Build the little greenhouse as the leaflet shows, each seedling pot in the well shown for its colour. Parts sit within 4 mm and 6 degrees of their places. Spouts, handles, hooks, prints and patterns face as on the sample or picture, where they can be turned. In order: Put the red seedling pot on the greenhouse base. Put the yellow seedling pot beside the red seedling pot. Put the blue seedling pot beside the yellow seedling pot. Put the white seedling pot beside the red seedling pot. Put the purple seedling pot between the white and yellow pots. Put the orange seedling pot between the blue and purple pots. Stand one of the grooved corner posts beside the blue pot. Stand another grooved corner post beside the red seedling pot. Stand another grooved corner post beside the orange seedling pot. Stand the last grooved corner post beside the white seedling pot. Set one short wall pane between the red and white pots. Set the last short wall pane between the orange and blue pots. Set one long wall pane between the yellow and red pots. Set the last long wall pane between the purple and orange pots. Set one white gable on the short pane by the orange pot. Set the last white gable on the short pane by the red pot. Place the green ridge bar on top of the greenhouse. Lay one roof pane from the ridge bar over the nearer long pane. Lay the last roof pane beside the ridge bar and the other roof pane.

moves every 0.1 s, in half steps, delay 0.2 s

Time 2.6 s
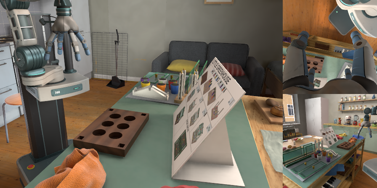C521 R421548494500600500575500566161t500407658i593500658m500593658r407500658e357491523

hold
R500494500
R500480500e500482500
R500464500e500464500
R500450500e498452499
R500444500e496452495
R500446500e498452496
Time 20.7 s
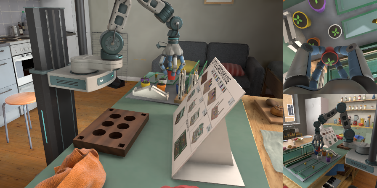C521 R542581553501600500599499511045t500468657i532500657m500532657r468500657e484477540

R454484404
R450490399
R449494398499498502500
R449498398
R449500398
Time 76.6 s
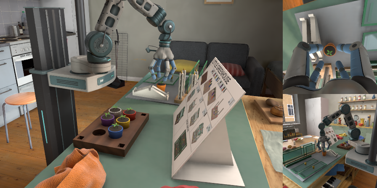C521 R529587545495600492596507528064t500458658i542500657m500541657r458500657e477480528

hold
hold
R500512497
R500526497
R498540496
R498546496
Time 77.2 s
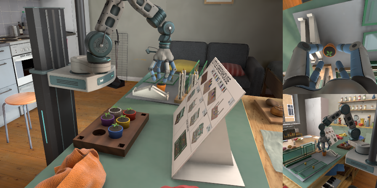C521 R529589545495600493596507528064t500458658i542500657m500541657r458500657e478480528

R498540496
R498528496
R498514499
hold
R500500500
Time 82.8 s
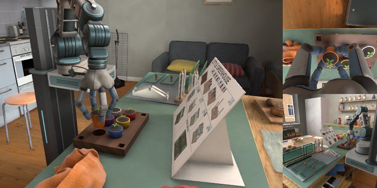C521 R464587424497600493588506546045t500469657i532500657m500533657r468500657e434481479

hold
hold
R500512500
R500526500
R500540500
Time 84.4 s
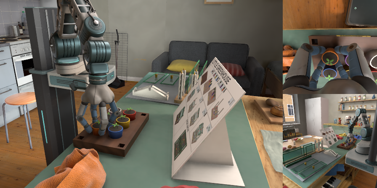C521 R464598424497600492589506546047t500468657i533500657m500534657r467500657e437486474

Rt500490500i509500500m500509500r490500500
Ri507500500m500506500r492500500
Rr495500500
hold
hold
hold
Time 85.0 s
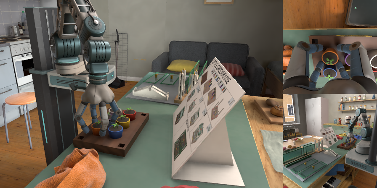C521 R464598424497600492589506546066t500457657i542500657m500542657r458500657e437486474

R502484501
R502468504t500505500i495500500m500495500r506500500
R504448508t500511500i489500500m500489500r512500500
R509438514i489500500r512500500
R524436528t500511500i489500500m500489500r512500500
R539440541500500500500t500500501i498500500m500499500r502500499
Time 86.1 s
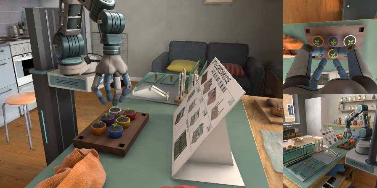C521 R475577436499600491590505543038t500471657i528500656m500528656r474500656e435477489

R576478578506520495500t500505498i493500498m500493498r508500498
R576480578505522496500t500501500i500500501m500499500r500500501
R576478578504524498500i501500501r498500501
R579478578506524499500
R579478578506524499500r498500500e538502513
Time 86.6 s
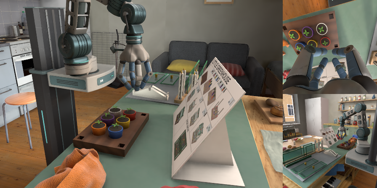C521 R497570459503600496597498525029t500476657i523500657m500524656r477500657e440475497

R576478578504524501500e539504514
R576476578503526500500
R579476578503526500500
R579476578503524500500
R576476578503522502500
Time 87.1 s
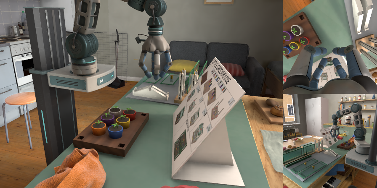C521 R516564477502600498600498505032t500475658i525500658m500525657r475500657e450475502

R576476578502522501500
R576482578502520501500
R575486577502518501500
R571498569502514501500
R561510559501510498500
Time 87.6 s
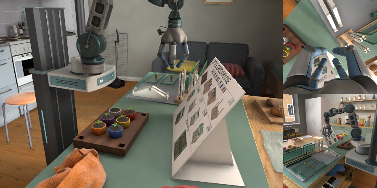C521 R538558500500600499599500483032t500475658i525500658m500525657r475500657e466477508

R539520538501508498500
R519524519
R507516508
hold
R500500500
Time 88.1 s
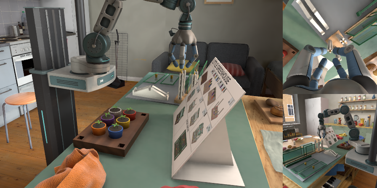C521 R549562511500600500597500475032t500475658i525500658m500525657r475500657e479480514

hold
hold
hold
R500512500
R500528500
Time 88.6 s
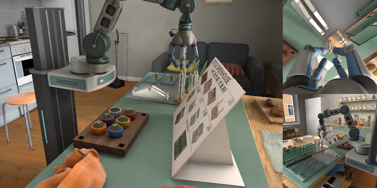C521 R549562511500600500597500476032t500475658i525500658m500525657r475500657e479480514

R499544502
R499552502
R498546499500498500500
R500532500
R500516500500500500500
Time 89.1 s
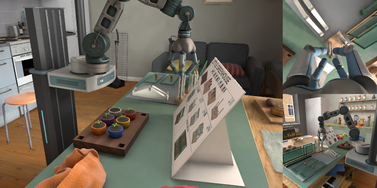C521 R549571511500600500597500476032t500475658i525500658m500525657r475500657e481481514

hold
R500500500
Rt500505500i495500500m500496500r505500500
hold
Rt500505500i494500500m500496500
Rt500505500i494500500m500496500r505500500
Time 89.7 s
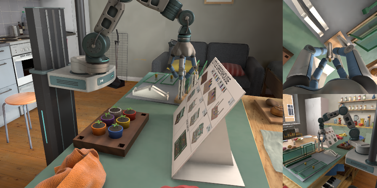C521 R549574511500600500597500476031t500475658i524500658m500525657r475500657e482482513

Rt500505500i494500500m500496500r505500500
Rt500505500i494500500m500496500r505500500
Rt500506500i497500500m500496500r502500500
Rt500500499i500500499m500496500r500500499
Rt500508496i486500493m500489495r513500494
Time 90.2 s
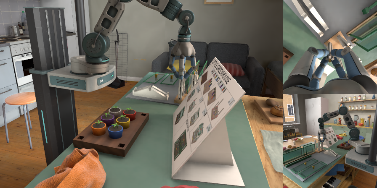C521 R549574511500600500597500476017t500483658i517500658m500519657r482500658e482482513

Rt500516491i474500485m500478487r525500486
Rt500523486i466500477m500470479r533500479
Rr531500479
Rt500521487i468500478
hold
Rr530500480
hold
R500492500
R500478500
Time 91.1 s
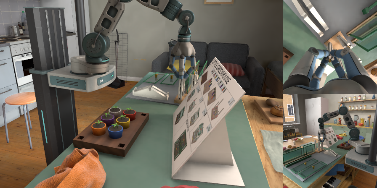C521 R549574511500600500597500476012t500485657i515500657m500516657r484500657e482482513

R500466500
R500460500e488498496
R496456495
R491454486
R481456469
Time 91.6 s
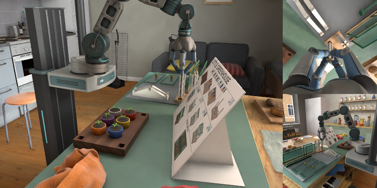C521 R549567511500600500597500476012t500485657i515500657m500516657r484500657e480481513

R467464446
R457472424
R449480410500502500500
R445488405
R444492404
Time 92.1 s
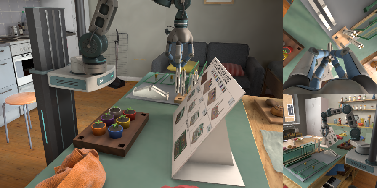C521 R542558498500600500597500476012t500485657i515500657m500516657r484500657e472479509

R444494404499502502500
R444496404
R444498404
R444500404500502500500
R444500404
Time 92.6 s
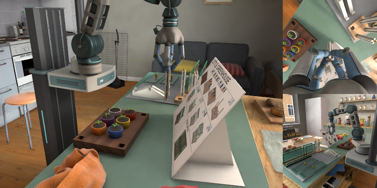C521 R527556473500600500597500475012t500485657i515500657m500516657r484500657e462477501

R445500405500502500500
R445498405e477510461
R444498404499504502500e479512457
R442498403
R445500405
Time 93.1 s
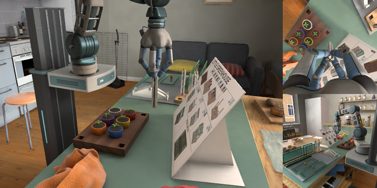C521 R512556448500600501596500473012t500485657i515500657m500516657r484500657e456479491

R445502405498502499500
R444502404
R444506404
R447512407499502502500
R450522413
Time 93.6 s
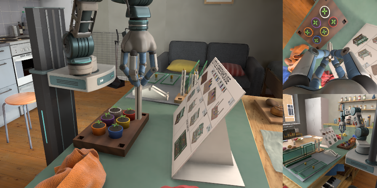C521 R499556425500600500596500471012t500485657i515500657m500516657r484500657e452483479

R457530426
R467534446
R483534470i468499478r530499481
R494526488i468499478r530499481
Ri468499478r530499481
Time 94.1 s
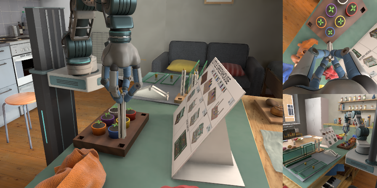C521 R486563404500600501596501471012t500485657i515500657m500516657r484500657e451491467

Ri468499477m501471480r530499480
Ri468499477m501471480r530499480
Ri468499478m501471480r530499480
R500502500i468499478m501471480r530499480
R500508503i468499478m501471480r530499480
R499514504i468498478m501471480r530498480
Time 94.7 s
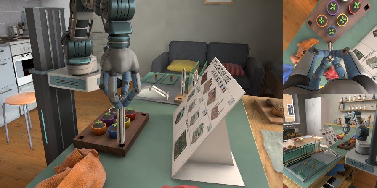C521 R486565403500600500596500471012t500485657i515500657m500516657r484500657e451492466

R499514504i468498478m501471480r530498480
R499510502i468498478m501471480r530498481
R500508500i468498478m501471480r530498481
R500508500i468498478m501471480r530498481
R500510500i468498478m501471480r530498481
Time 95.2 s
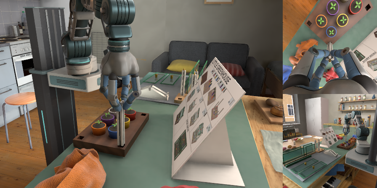C521 R486568404500600500596500471012t500485657i515500657m500516657r484500657e451492466

R500510500i468498478m501471480r530498481
R500508500i468498478m501471480r530498481
Rt500520488i468498478m501471480r530498480
Ri468498478m501471480r530498480
Ri468498478m501471480r530498481
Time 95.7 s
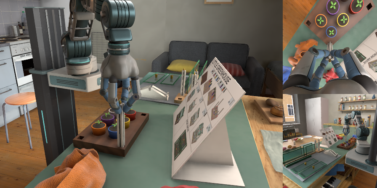C521 R486570404500600500596500471012t500485657i515500657m500516656r484500657e451492465

Ri468498478m501471480r530498481
R500508500t500524484i463498472m501466474r535498475
R500512500t500525484i462498471m501465473r536498474
R500516500t500525483i461498470m501465472r536498473
R500520500501500498500i462498471m501465473r536498474
R498526499i462498471m501465473r536498474
R498530499t500525484i462498470m501465473r536498473
R500532500i462498470m501465473r536498473
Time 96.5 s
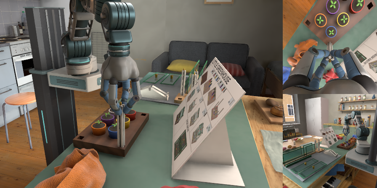C521 R486571404500600500596500471011t500485656i515500657m500516656r485500657e451492465

R500530500i462498470m501465473r536498473
R499524502i462498471m501465473r536498474
Ri462498471m501465473r536498474
R500518500m500465474r537500473
hold
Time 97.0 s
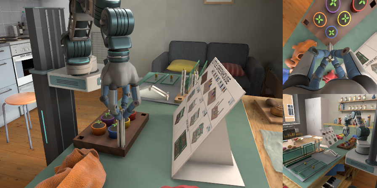C521 R486575404501600500596499470011t500485656i514500657m500515656r485500657e451493465

hold
R500508500
R500500500t500520489i470500480m500472482r529500481
R500498500t500507497i489500495m500490495r511500495
Rt500499500i501500500m500501500r499500500
Rt500497500i503500500m500503500r497500500
Rt500495499i505500499m500504499r495500499
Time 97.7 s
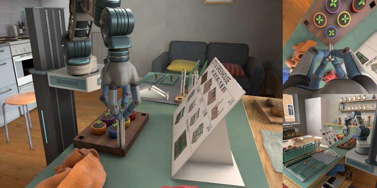C521 R486575404500600500596500470013t500485657i515500658m500516657r484500657e451493465

Rt500492500i509500499m500508500r493500500
Rm500506500
Rt500496501i505500500m500504501
Ri501500500
hold
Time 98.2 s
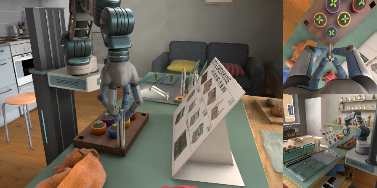C521 R486575404500600500596500471029t500476657i524500657m500524657r476500657e451493465

hold
R500484500
R500466500e494496505
R502450504e494494508
R507440510t500499500i501500500m500501500r499500500e498488513
R523440529e504480525
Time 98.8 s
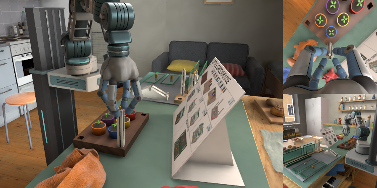C521 R486570404500600500596500471031t500475658i525500657m500525657r475500657e450492465

R537448552e508474536
R550462574e513470547
R559474585e514470552
R565484595e517474552
R563490596502498501500e516478549
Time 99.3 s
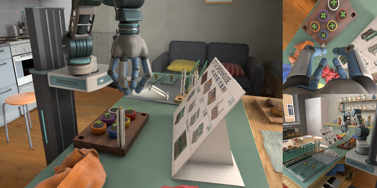C521 R494557416501600500596499471032t500474658i525500657m500526657r474500657e451487473

R562494598e516480546
R561496597e514482545
R559496598e515486543
R558496600500498500500e514488542
R557496601
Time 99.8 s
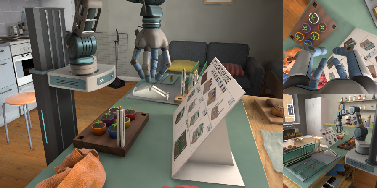C521 R511555441500600500596500471032t500474658i526500657m500526657r474500657e455481486

R554498602
R553498601
R554498602
R554496602503498500500
R553496603
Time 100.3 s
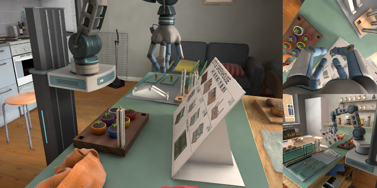C521 R525554468500600499596500472032t500474658i526500657m500526657r474500657e460478497

R551498602
R551498602500498500500
R551500602
R551502602
R551506602
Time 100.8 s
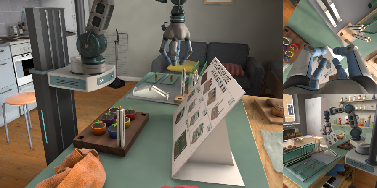C521 R539553495500600500596500473032t500474658i526500657m500526657r474500657e468477507

R553510601
R548520590e546516532
R539528576
R523532549
R514530528
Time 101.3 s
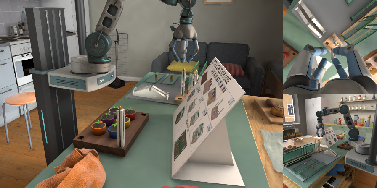C521 R552557520500600499596500474032t500474658i526500657m500526657r474500657e480479517

R506520509
hold
hold
hold
hold
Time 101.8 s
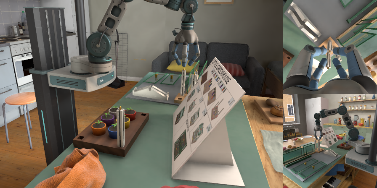C521 R554562525500600500596500474032t500474658i526500657m500526657r474500657e484481520

R500512500
R500528500
R500544500500498500500
R500552500
R500546500
R500534500
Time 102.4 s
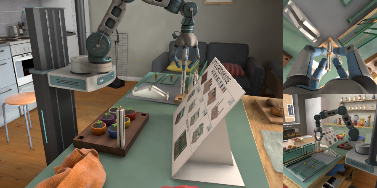C521 R555567525500600500597500474032t500474658i526500657m500526657r474500657e485482520

R500516500
hold
hold
Rt500505500i496500500m500495500r505500500
hold
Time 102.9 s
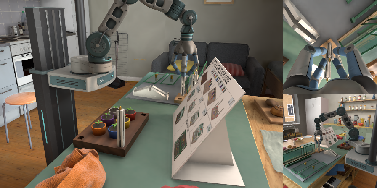C521 R555574526500600500597500474033t500474658i526500657m500526657r474500657e487484520

Rt500505500r505500500
Rt500506500i496500500m500495500r505500500
Rt500505500i496500500m500495500r505500500
Rt500506500m500495500r505500500
Rt500506500i496500501m500495500r505500500
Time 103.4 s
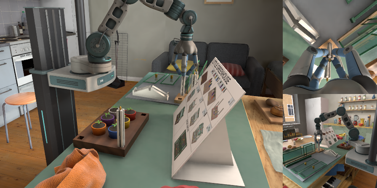C521 R555574526500600500597500474019t500482658i521500657m500520657r481500657e487484520

Rt500500499i496500501m500500499r500500499
Ri495500500m500500499r500500499
Rt500508497i493500497m500490496r509500496
Rt500516493i483500490m500479490r521500490
Rt500519491i479500486m500475486r526500486
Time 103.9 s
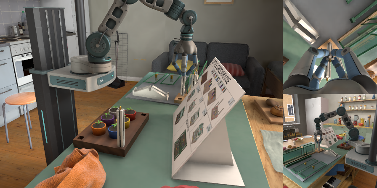C521 R555574526500600500597500474017t500483658i517500658m500519658r482500658e487484520

Ri478500486m500475486
Ri478500486m500475485r525500485
Rt500518490
Ri477500486m500474485r526500485
Rt500519489i477500485m500474484r526500484
Ri476500484m499473483r527500483
R500492500t500520489i475500484m499472483r528500483
R500478500i475500483m499472482r528500482
R500466500t500520488i474500483m499471482r529500482
R500458500i473500482m499471481r529500481
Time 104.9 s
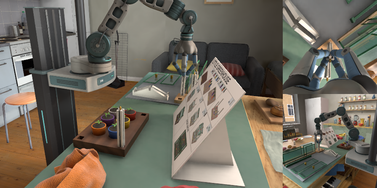C521 R555574526500600500597500474012t500486658i516500657m500516657r484500657e487483520

R496454495t500521488m499470481r530500481
R488452486i472500481m499470480r530500480
R475456467t500522487m499469480r531500479
R459464445500502500500i471500480m499469479
R444474427m499468479r532500479
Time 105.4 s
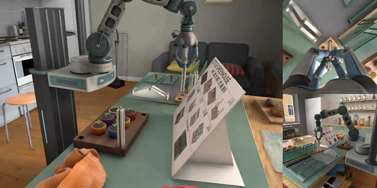C521 R554563524500600500597500474012t500486658i515500657m500516657r484500657e483481519

R434482417
R432488413
R431494412499502502500
R430496409
R430498409500502500500e443496466
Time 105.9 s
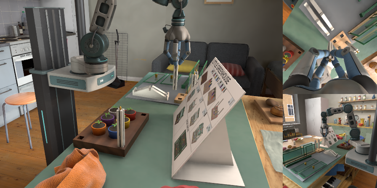C521 R539557506501600500596499474012t500486658i515500657m500516657r485500657e468477511

R429500411502502501500m499468479r532500478
R429502411500502503500m499468479
R432506413499502502500m499468479
R432512413m499468479
R436516415500502500500m499468479
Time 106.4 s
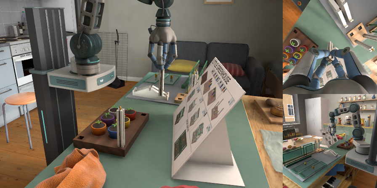C521 R521557482500600500596500472012t500486658i515500657m500516657r485500657e454475503

R443524426i471500479m498468479
R459532445m498468479
R475534467m498468479
R488526486m498468479
Rm498468479
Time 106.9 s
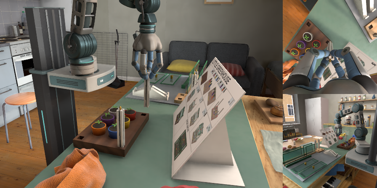C521 R506562462500600501596500471011t500486658i515500657m500516657r485500657e446475497

Rm498468479
Rm498468479
Rm498468479
R500502500t499522487m498468479
R498508499t499522487m498468479
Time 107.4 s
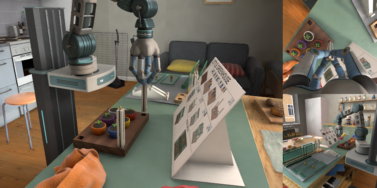C521 R504565461500600500596500471011t500486658i515500657m500516657r485500657e447476496

R495516496t499522487m498468479
R497516498t499522487m498468479
R498512499t499522487m498468479
R500506500t499522487m498468479
R500506500t499522487i471499480m498468479
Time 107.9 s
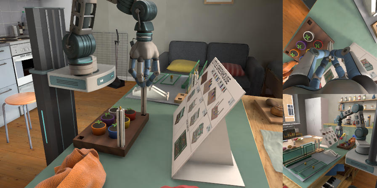C521 R504568460500600500596500471011t500486658i515500657m500516657r485500657e447476496

R500510500t499522487i471499480m498468479r532499478
R500512500t499522487i471499480m498468479r532499478
R500508500t499522487i471499480m498468479r532499478
Rt499522487i471499480m497468479r532499478
Rt499522487i471499480m497468479r532499478
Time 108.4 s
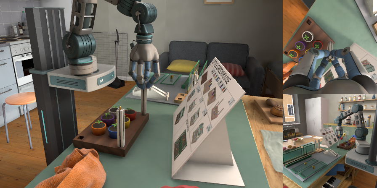C521 R504570460500600500596500471011t500486658i515500657m500516657r485500657e448476495

R499506502t499522487i471499480m497468479r532499478
Rt499522487i471499480m497468479r532499478
Rt499522487i471499480m497468479r532499478
R500508500t499526483i466499474m497463473r537499472
R500512503497500500500t499527483i464499473m497462472r538499471
R499516504t499527483m497462472
R500520507494500501500t499527483m497462472r539499471
R501526506t499527483m497462472
R499530504t499527483m497462472
